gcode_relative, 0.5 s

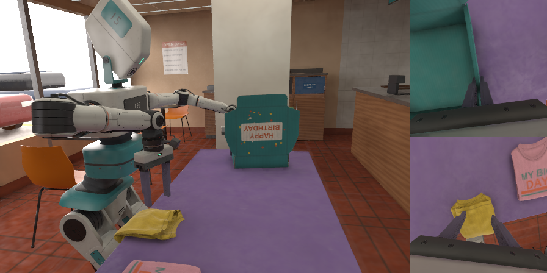R 303 -238 123, 0 0 -100, -42 -91 0, 75. L 464 554 35, 0 0 -100, -98 -18 0, 9. Base. Camera 644 -1042 529, -20 95 -23, 98 20 -4

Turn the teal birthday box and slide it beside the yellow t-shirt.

T2 G91 G1 X-9.1 Y-43.6 Z-0.9 A0.1 B0.0 C4.5 S0.1
